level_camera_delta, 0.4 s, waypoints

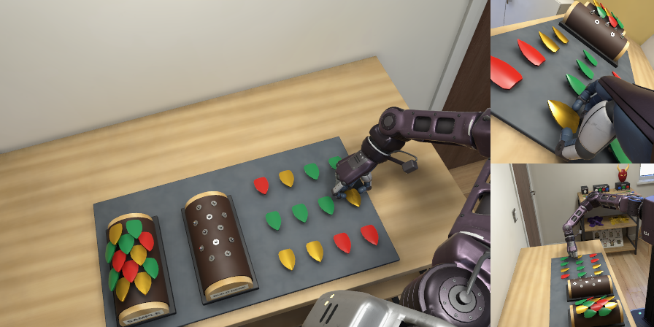R 167 948 533, 2 99 -16, -96 -2 -27, 17, tips 14 18 90, 14 58 92, 5 37 63, -9 34 55, -18 32 50. Base. Camera 961, -7 83 55, 100 8 0

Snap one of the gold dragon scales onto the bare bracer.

R495485498500500500484t501504499i500494498m500500495r500500497l500500498
